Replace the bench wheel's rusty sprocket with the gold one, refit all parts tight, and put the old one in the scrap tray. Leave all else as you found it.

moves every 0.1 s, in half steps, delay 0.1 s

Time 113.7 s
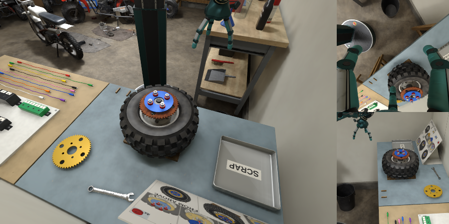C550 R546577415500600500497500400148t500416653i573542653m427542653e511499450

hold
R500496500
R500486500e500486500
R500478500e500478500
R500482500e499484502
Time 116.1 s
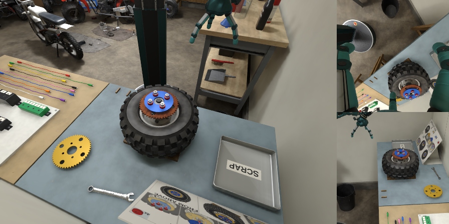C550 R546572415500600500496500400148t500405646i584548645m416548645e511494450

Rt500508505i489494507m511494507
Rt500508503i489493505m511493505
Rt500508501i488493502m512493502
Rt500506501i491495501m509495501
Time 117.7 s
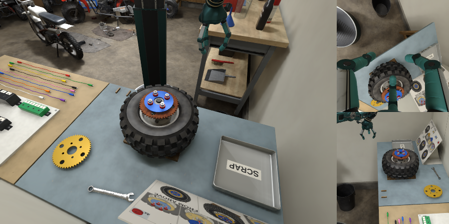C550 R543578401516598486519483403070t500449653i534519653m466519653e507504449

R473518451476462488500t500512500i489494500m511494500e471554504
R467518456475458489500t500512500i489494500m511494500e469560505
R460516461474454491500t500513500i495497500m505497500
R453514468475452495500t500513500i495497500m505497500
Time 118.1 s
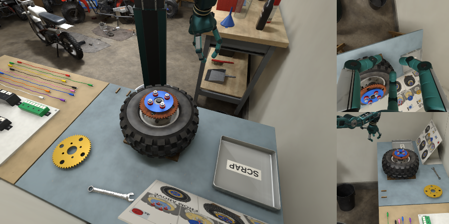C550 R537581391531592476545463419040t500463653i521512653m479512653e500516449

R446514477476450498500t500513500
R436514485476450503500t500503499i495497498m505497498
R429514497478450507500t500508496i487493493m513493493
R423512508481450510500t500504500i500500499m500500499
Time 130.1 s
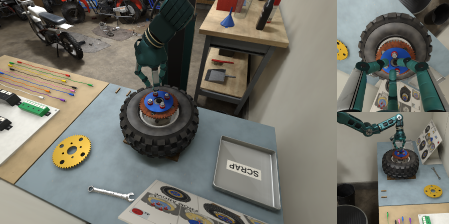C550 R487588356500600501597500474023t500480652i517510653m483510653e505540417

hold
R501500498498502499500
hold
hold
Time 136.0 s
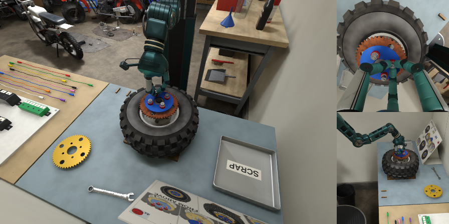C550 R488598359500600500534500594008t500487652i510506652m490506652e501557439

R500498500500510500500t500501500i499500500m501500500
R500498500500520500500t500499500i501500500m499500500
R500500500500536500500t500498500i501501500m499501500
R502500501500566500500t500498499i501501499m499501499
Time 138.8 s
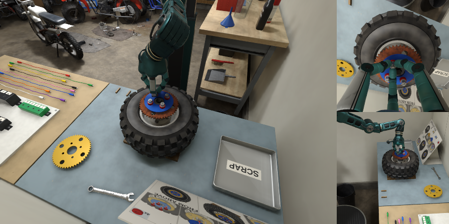C550 R488598359500600500589500454008t500488652i511506652m489506652e505536416

R502500501498392499500
R502500501500390500500
R502500501500390500500
R502500501498390499500
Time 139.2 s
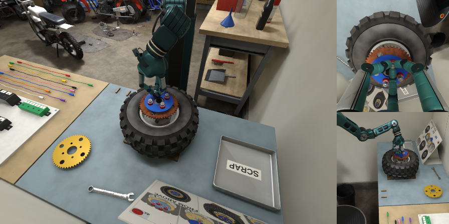C550 R488598359501600501594499534007t500489652i510506651m489506652e505550430

R502500501498396499500
R502500501497420500500
R502500501498448499500
R502500501500472497500
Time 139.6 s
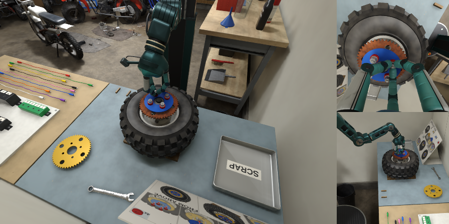C550 R488598359499600500547500588007t500489652i510506651m489506652e502556438

R502500501498486499500
hold
hold
R502500501501504498500t500514492i484490489m516490489
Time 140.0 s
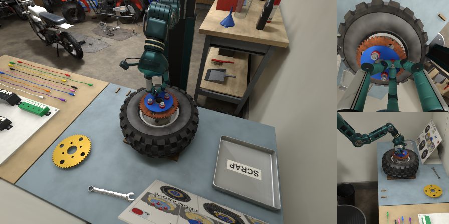C550 R488598358500600500533501594007t500489652i510506651m489506652e501557439

R502498501501510498500t500505498i494496497m506496497
R502498501500520500500t500499500i501500500m499500500
R502500501500536500500t500499500
R502500501500566500500t500499500i501501500m499501500
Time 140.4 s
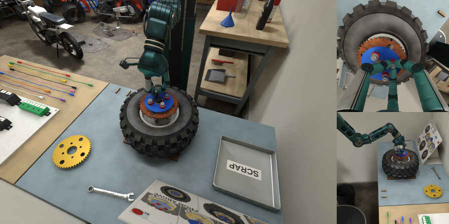C550 R488598359500600500541500591010t500487653i511506652m488507652e502557439

R502500501502592501500t500499500i502501500m498501500
R500500500502604501500t500495499i505503500m495503500
R501500498500608500500t500495499
R501498498500608500500t500495499
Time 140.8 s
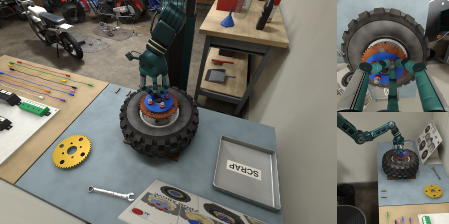C550 R488598359500600500587499549016t500483653i513508652m486508652e505553432

R498498499502606501500t500498500
R498498499502606501500
R498498499500602500500t500501500
R498498499500578500500
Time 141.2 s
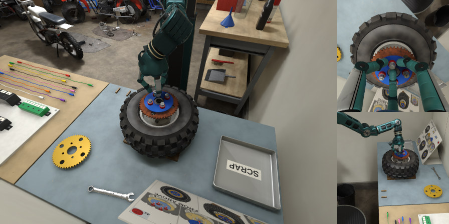C550 R488598359500600500595500470023t500479652i517510652m483510652e506540420

R500500500502550501500
R500500500500528500500
R500498500500514500500
hold
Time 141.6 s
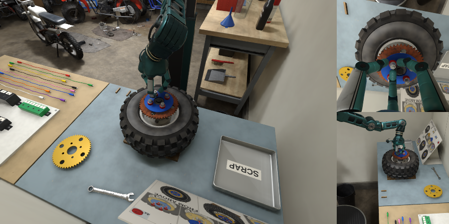C550 R488598359500600500574500433023t500480652i517510652m483510652e504529412

R500500500
hold
hold
R500500500500498500500t500502500i498499500m502499500
R500500500500496500500t500504500i496498500m504498500
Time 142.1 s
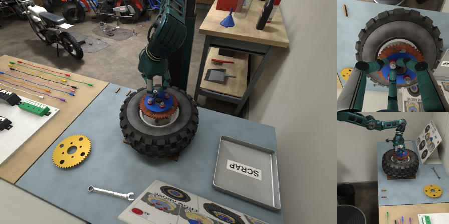C550 R488598359500600500572500431023t500480652i517510652m483510652e504528411

R500500500500496500500
R500500500500496500500t500504500i496498500m504498500
R500500500498494499500t500504500i496498500m504498500
R500500500498494499500t500504500i496498500m504498500
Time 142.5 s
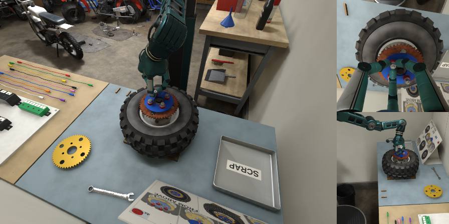C550 R488598359500600500574500433015t500484652i513508652m486508652e504528412

R500500500500488500500t500504500i501500500m499500500
R500500500500474500500t500505497i491495495m509495495
R501502498500442500500t500512493i482490489m518490489
R501502498500408500500t500517489i475486483m524486483
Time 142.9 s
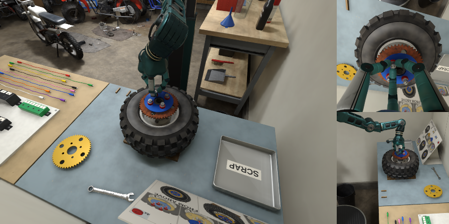C550 R488598359500600500582500442011t500487652i512507653m487507652e504533414

R502500501500394500500i477487484m522487485
R500500503500392500500
R500500503499390502500
R500500503497390500500
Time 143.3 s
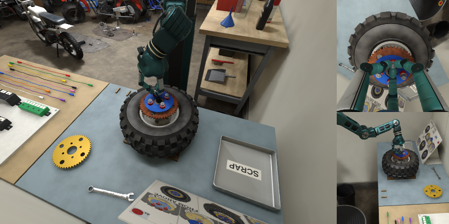C550 R488598359501600501599499514007t500488651i510506652m490506651e506547426

R500500503498392499500
R500500503500396500500
R500500500500420500500
R500500500498450499500
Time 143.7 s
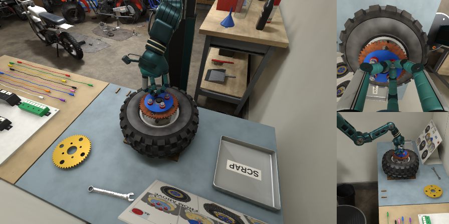C550 R488598359500600501558500582007t500488651i510506652m490506651e503556437

R499498502498472499500
R500498500498486499500
R500500500
R500500500501498498500
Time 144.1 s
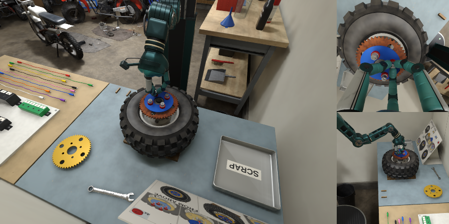C550 R488598359500600500534500594007t500488651i510506652m490506651e501557439

hold
R500500500500500500500
hold
Rt500513493i483490489m516490489
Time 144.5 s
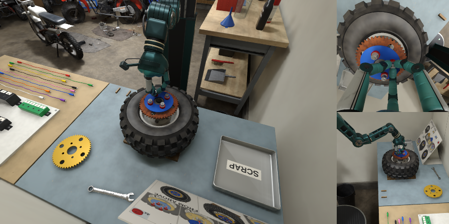C550 R488598359500600500533500594007t500488651i510506652m490506651e501557439

R500498500500504500500t500504498i494496497m506497497
R500498500500510500500t500499500i501500500m499500500
R500498500500520500500t500499500
R500500500500536500500t500498500i501501500m499501500
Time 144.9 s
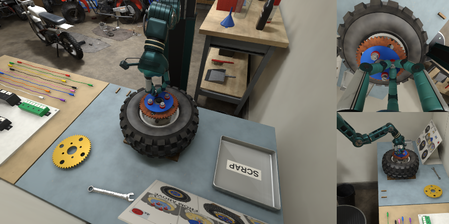C550 R488598359500600500537500593010t500487651i511506652m489507652e501557439

R502500501500566500500t500498500i502501500m499501500
R502500501500592500500t500496499i503502499m497502499
R500500500500604500500
R501500498502608501500i502501500m498501500
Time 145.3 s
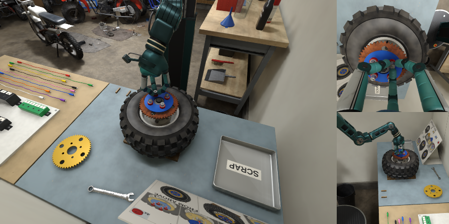C550 R488598359501600500575500566015t500483651i513508652m487508652e504555435

R501500498502606501500t500499501i502501501m498501501
R500500497500606500500i502501501m498501501
R500498497500606500500t500499502i502501501
R498498499502602501500t500499501
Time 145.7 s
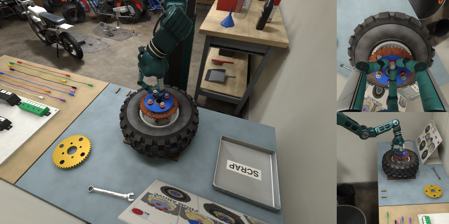C550 R488598359501600500600499490020t500481652i516509652m484509652e506544423

R499498502502578501500
R499498502500550500500
R500500500500528500500
R500500500501514498500
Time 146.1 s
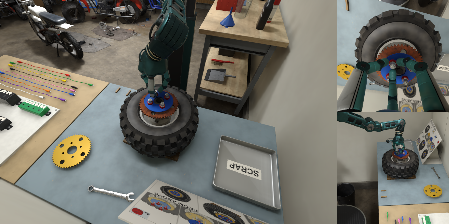C550 R488598359500600500577500436022t500480653i517510653m483510652e504531413

hold
hold
R500500500500500500500
hold
Rt500503500i497498500m502499500
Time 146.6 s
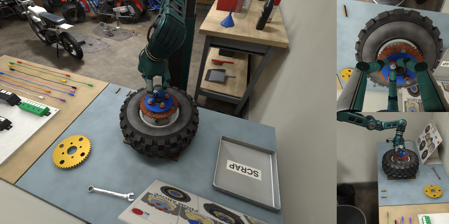C550 R488598359500600500572500431022t500480653i517510653m483510652e503527411

R500500500500498500500t500505500i495497500m504498500
R500500500500496500500t500505500
R500500500500494500500t500505500i495497500m504498500
Rt500505500i495497500m504498500
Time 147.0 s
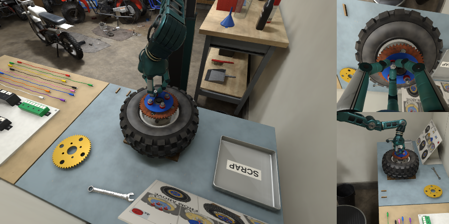C550 R488598359500600500574500432013t500485653i513507653m486508652e503528411

R500500500500496500500t500505500i499500499m500500501
R500500500500494500500t500507496i490494494m508495495
R500500500500488500500t500513492i481489488m517490489
R501500498500474500500t500518488i475486482m524486483
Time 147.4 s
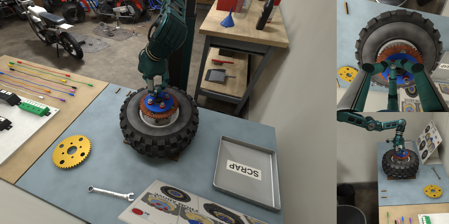C550 R488598359500600500577500436009t500488653i511506653m488507652e504529412

R501500498498440499500t500515491i479488486m520489487
R500500500498408499500t500512493i483490489m515491490
R502498501499394502500t500514492i481489487m517491489
R502500501499390502500t500516491i479488485m519489487
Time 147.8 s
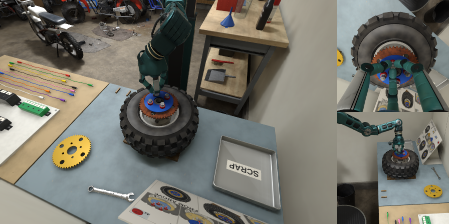C550 R488598359501600500598499483008t500488652i510506652m489506652e505540420

R500500500500390500500t500518490i477487484m522488485
R502498501498390499500
R502498501497392500500
R502500501497396500500
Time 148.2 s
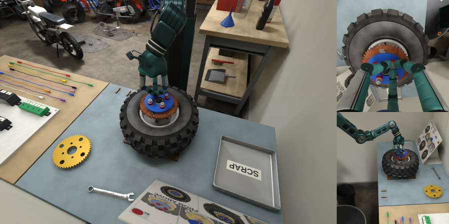C550 R488598359500600501579499562007t500488652i510506652m489506651e505553433

R502498501498420499500
R502498501500450500500
R502500501500472500500
R502498501498486499500t500515492i480489487m518489488
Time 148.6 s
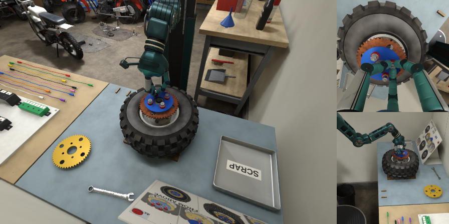C550 R488598359499600500537500593007t500488652i510506652m489506651e502557438

Rt500512494i484491490m515491491
Rt500513493i483490489m516491490
Ri484491490m515491491
Rt500513493
Rt500510495i488493493m511493493
R502498501500504500500t500503499i496497498m504498498
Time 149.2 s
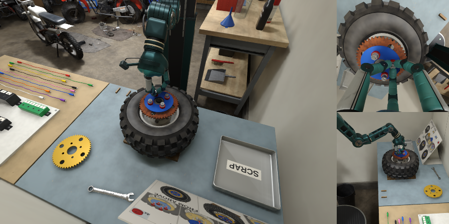C550 R488598359500600500534500594008t500488652i510506652m489506652e501557439

R502498501500508500500t500499500i501500500m499500500
R502498501500520500500t500499500
R502500501502536501500t500499500i501501500m499501500
R500500500503566500500t500498499i502501499m498501499
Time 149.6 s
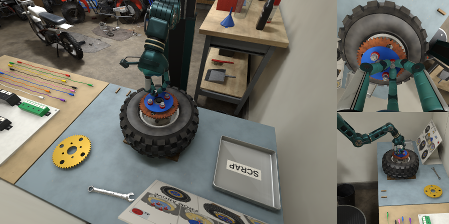C550 R488598359500600500545500589012t500486653i512507653m488507652e502557439

R500500500501592498500t500495499i505503499m495503500
R500500500500604500500t500495499i505503500m496502500
R501500498500606503500t500496500m497502501
R501500498502608501500
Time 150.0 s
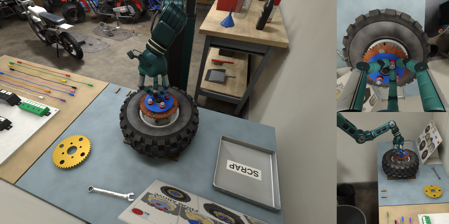C550 R488598359501600500592499540021t500480652i516509652m484509652e505553432

R500500500500608500500t500500501
R498498499500606500500
R498498499502602501500
R498498499502578501500
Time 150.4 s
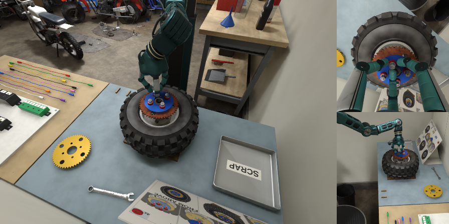C550 R488598359501600500592499461023t500480653i517510652m483510652e506540420

R499498502500550500500
R500500500500528500500
R500500500500514500500
hold
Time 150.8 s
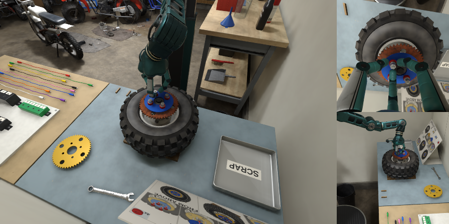C550 R488598359500600500573500432023t500480653i517510652m483510652e504529412

hold
hold
R500500500501498498500t500506499i496498500m504498500
R500500500501496498500
R500500500500496500500t500505500i496498500m504498500
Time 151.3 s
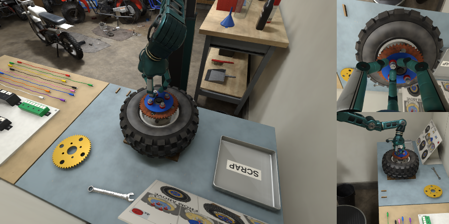C550 R488598359500600500573500431021t500481653i517510652m484509652e503528411

R500500500499494502500t500504500i496498500m504498500
R500500500500494500500t500504500i496498500m504498500
R500500500500494500500t500500499i495497500m501500500
R500500500500488500500t500506497i492495495m509495495
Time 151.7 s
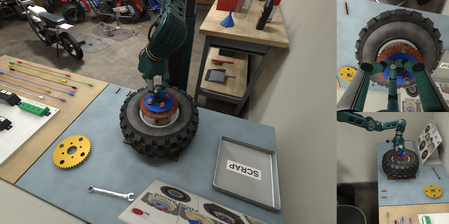C550 R488598359500600500575500434012t500487653i513507653m487507653e504529412

R500500500500476500500t500513493i484491489m517490489
R501500498500442500500t500514493i484491488m518490488
R501500498500408500500t500512494i485491490m516490490
R502500501498392499500t500513493i484491490m516490490
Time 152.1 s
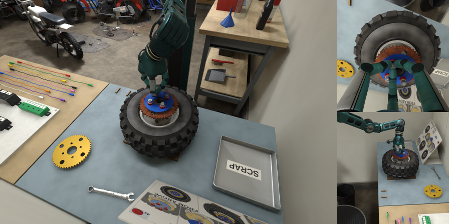C550 R488598359500600500589500454008t500488652i511506652m489506652e505536416

R502500501498390499500t500515492i482489488m518489488
R502500501499392502500t500517490i480488486m521488485
R502500501499390502500t500518490m522487485
R502500501498390499500i479488485
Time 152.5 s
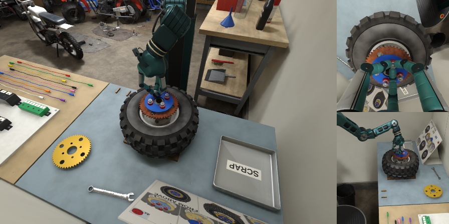C550 R488598359500600501594500534007t500488652i510506651m489506652e506550430

R502498501498396499500
R502498501498422499500
R502500501498450499500
R502500501498470499500
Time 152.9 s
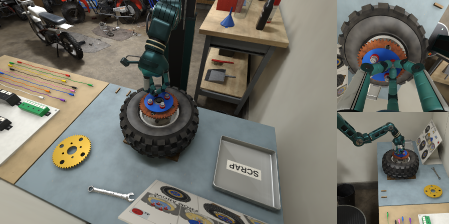C550 R488598358499600500547500588007t500489652i510506651m489506652e502556438

R502498501501484498500
hold
hold
R502498501498504499500t500513493i484490490m516490490
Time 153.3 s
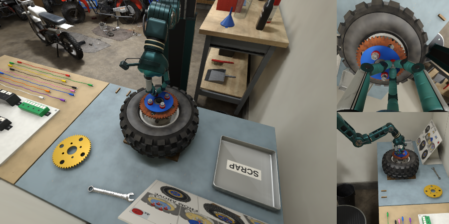C550 R488598358500600500533500594007t500489652i510506651m489506651e501557439

R502498501498510499500t500505498i494497497m506496497
R502498501500522500500t500499500i501500500m499500500
R502500501502536501500t500499500
R502500501502564501500t500499499i501501499m499501499
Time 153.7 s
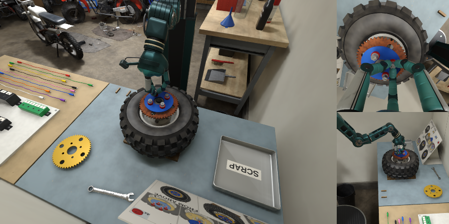C550 R488598359500600500541500591010t500487652i511506652m489507652e502557438

R502500501500592500500t500498499i502501499m498501499
R500500500500606500500t500496499i504502500m496502500
R500500500500608500500t500496500i505503501m496502501
R500500497502606501500t500496500m497502501
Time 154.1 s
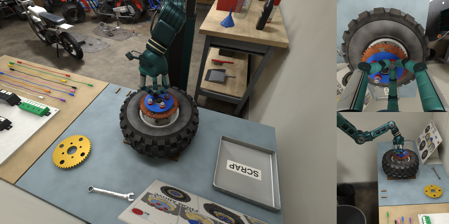C550 R488598359501600500587499549016t500483652i514508651m486508651e505553432

R500500497502606501500t500498501
R500498497500606500500
R498498499500602500500
R499498502502578501500
